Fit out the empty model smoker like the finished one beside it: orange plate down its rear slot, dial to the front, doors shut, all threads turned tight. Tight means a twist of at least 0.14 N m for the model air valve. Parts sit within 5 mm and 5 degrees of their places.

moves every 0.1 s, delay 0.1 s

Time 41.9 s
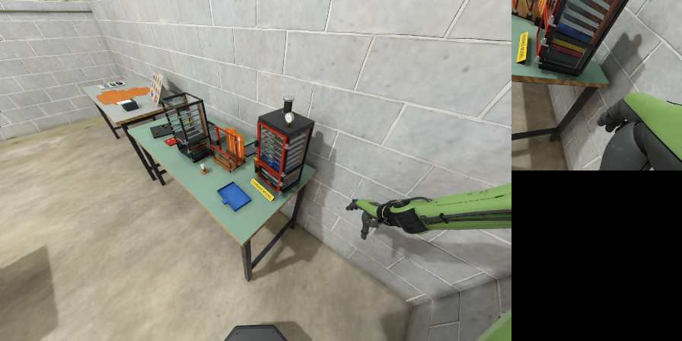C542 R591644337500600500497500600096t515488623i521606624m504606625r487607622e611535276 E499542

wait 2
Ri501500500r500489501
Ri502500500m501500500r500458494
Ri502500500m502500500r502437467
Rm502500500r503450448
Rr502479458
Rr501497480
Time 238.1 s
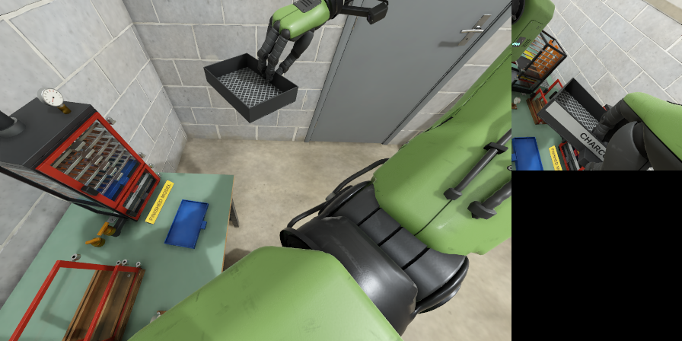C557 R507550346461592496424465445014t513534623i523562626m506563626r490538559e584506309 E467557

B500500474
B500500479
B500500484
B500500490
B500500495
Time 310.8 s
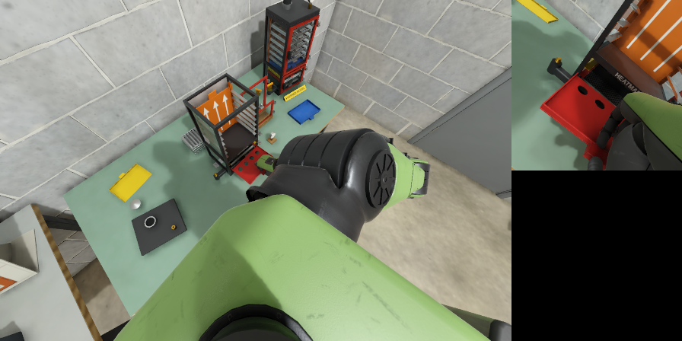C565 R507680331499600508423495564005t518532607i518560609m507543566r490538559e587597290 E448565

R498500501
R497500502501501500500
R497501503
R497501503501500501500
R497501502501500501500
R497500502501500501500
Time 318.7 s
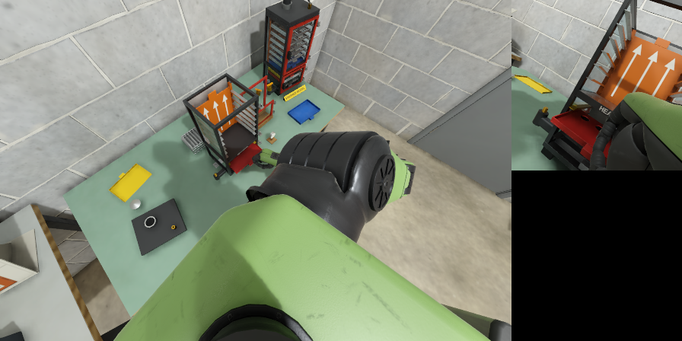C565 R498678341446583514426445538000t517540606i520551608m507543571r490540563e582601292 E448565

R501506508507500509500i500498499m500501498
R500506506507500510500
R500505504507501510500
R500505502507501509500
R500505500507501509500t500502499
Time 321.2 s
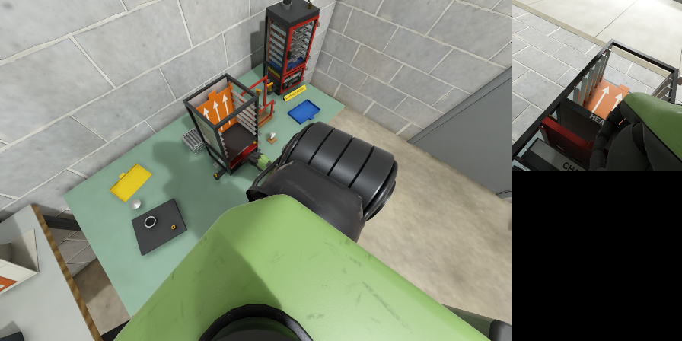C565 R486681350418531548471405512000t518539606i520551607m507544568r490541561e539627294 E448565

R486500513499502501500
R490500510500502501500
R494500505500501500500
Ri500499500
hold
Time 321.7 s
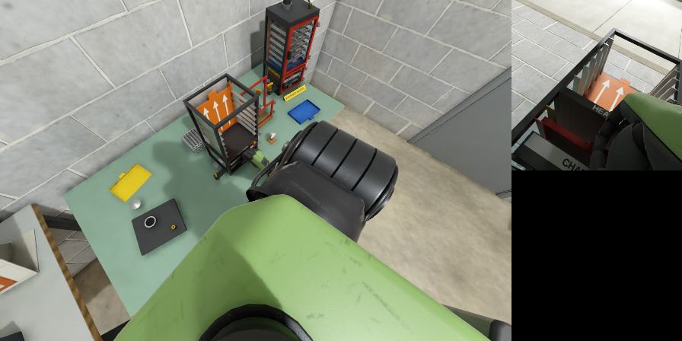C565 R481681355419531550472405513000t517539606i520551607m507544568r490541561e533628298 E448565

hold
R507500493501499500500t500501499
R515499485501497501500
R521499481501496501500i500499499
R519498483501497501500
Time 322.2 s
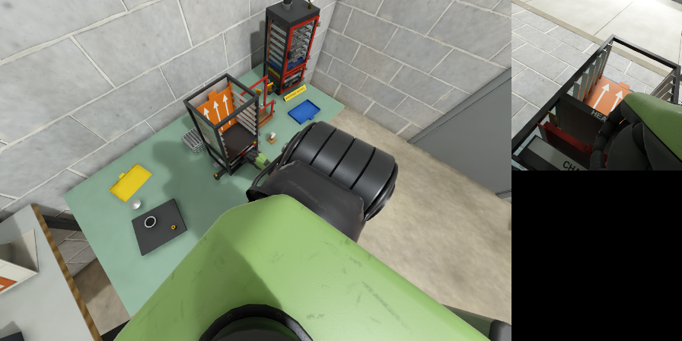C565 R485681350418530549473405512000t517539606i520551608m507544568r490541561e536628295 E448565

R512498489501498500500
hold
Rt500502499
hold
hold
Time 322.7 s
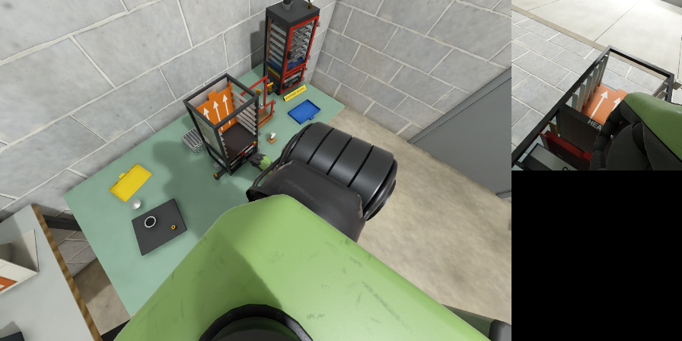C565 R489680347417529547472404510000t517539606i520551607m507544568r490541561e541627293 E448565

hold
R500500499
hold
R500500499
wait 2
E494492
E477469
E455439
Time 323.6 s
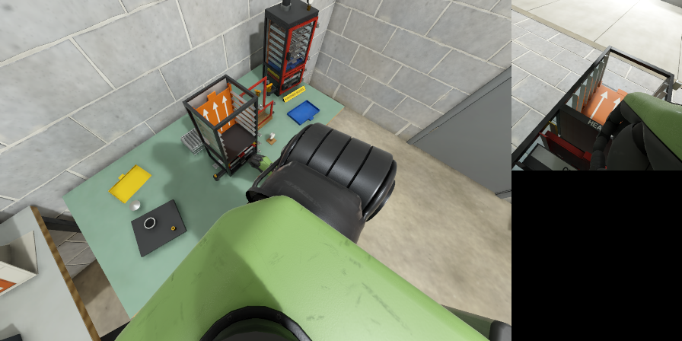C564 R488681346416529546472404510000t517539606i520551607m507544568r490541561e540628293 E448564

Ri500498499 E439416
E437414
E452435
hold
hold
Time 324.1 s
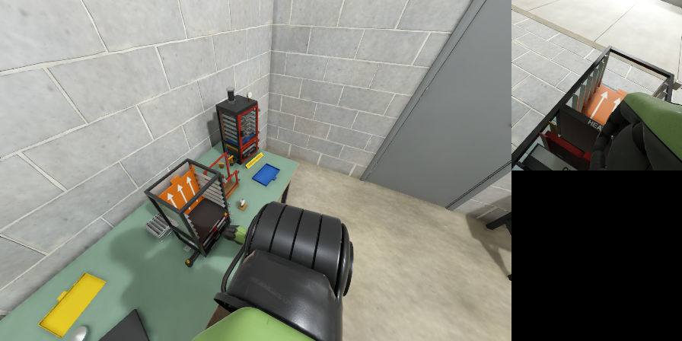C543 R458688334407529522471404502000t517539606i519551607m507544568r490541561e522634297 E432543

hold
hold
hold
hold
R507494509501498500500
R515486521503496499500t500499500i500503500m500500501
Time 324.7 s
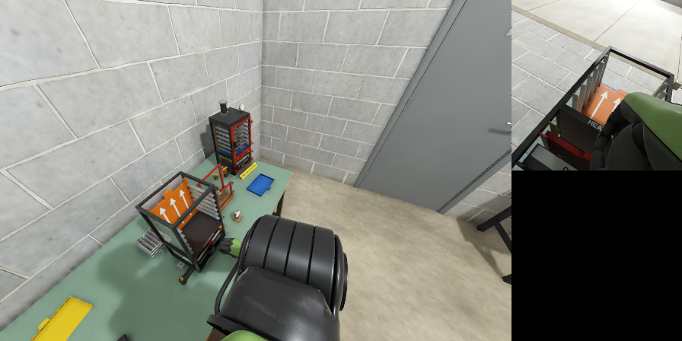C541 R455688333406529519471404501000t517539606i519551607m507544568r490541561e521635298 E431541

R524476535504493498500t499489502i498514502m500499503r500499502
R528468542504490498500t499480501i497523501m500499504r500499505
R530460545504488497500t499481501m500499504
R528454545504486495500i498513499m499500503
R525449542504485494500t499495499
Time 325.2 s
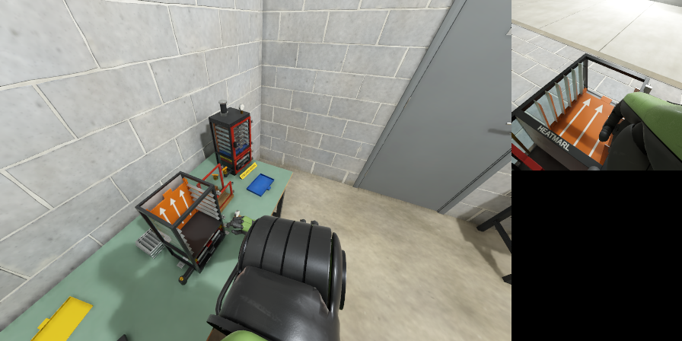C541 R468673352406532506467406490023t516520607i517573608m507543573r490540566e531626311 E431541

R522445539504483493500t499498500m500501501
R517440534503482491500t500499500
R512436530503480489500
R506433524502478486500
R501431518501477483500
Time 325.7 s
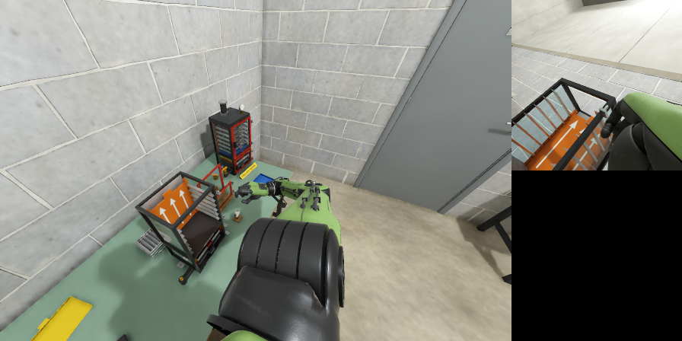C541 R478644369415548479459413472029t516517607i516577608m506544574r490540566e541603332 E431541

R494429510500475480500
R487430502499475477500
R481435493499475474500
R477440486499476472500
R475449480499478472500
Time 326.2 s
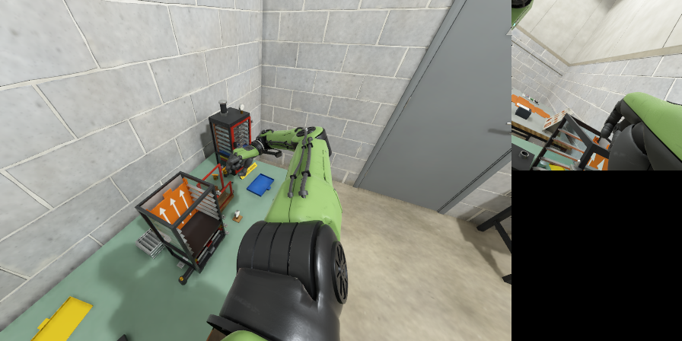C541 R474611370456574449444433451029t516517607i516577608m506544574r490540566e535566350 E431541

R476457477499481473500
R481470479499485478500
R487480484500490485500
R494491491500495492500
hold
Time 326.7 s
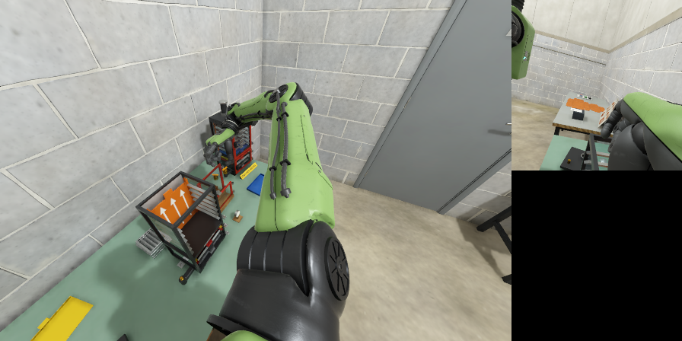C541 R466594360502582443438456435029t516517607i516577608m506544574r490540566e517541353 E431541

R501500500
hold
hold
hold
B501500503
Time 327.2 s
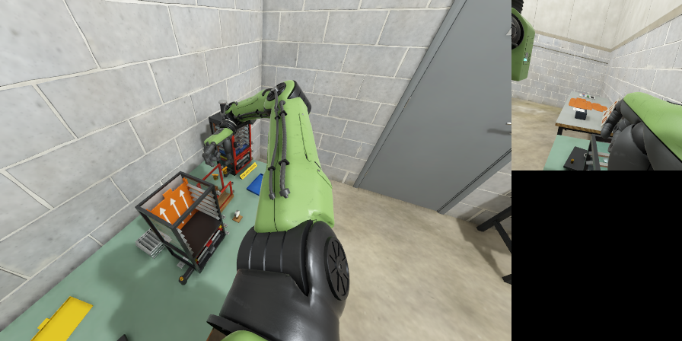C541 R466594360503582442438457435029t516517607i516577608m506544574r490540566e516540353 E431541

B503500513
B507500527
R498500499 B511500542
R496500499 B514501554
R496500499 B517501565
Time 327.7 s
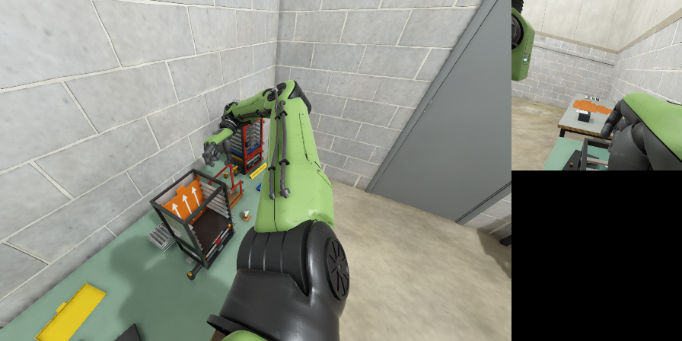C541 R466594360503582442438456435029t516517607i516577608m506544574r490540566e518540353 E431541

B519501573
B520501577
B520502579
B520502579
B520502575
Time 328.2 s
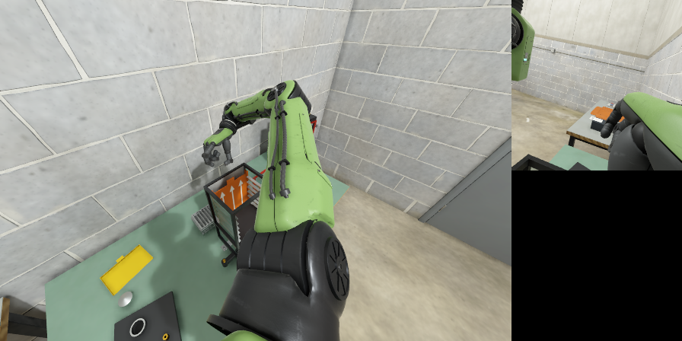C541 R466594360503582442438456435029t516517607i516577608m506544574r490540566e521540352 E431541

B518501568
B516501558
B512501548
B509501535
B505500521
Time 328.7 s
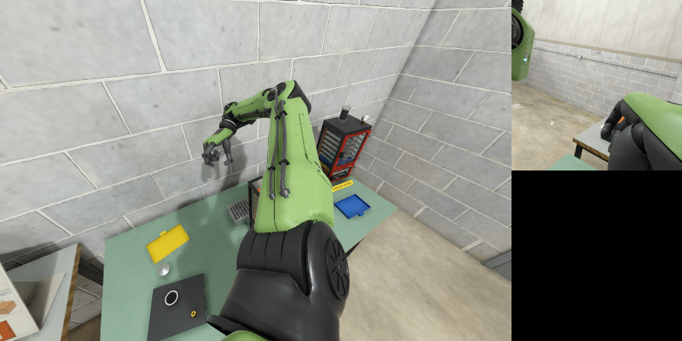C541 R466594360504582442438457435029t516517607i516577608m506544574r490540566e518539353 E431541

hold
R503500500
hold
hold
hold
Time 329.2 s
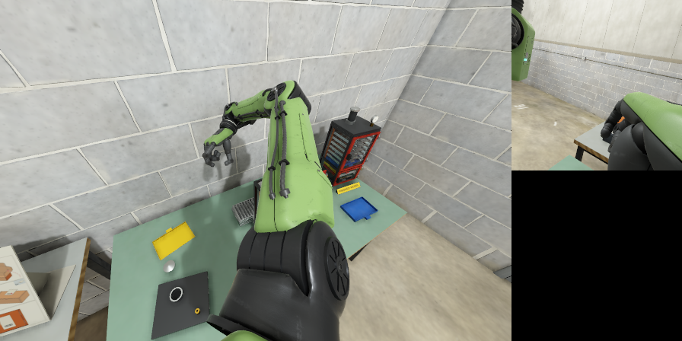C541 R466594360503582442438456435029t516517607i516577608m506544574r490540566e515540353 E431541

hold
hold
hold
B500500502
B501500510
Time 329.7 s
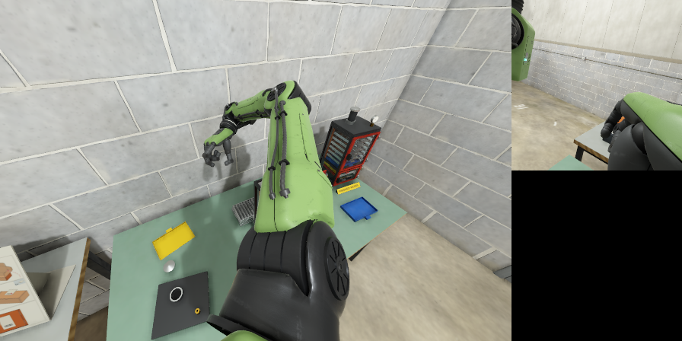C541 R466594360503582442438456435029t516517607i516577608m506544574r490540566e516540353 E431541

B503500524
R498500499 B505500539
B506500552
R497500499 B507500562
B508501570
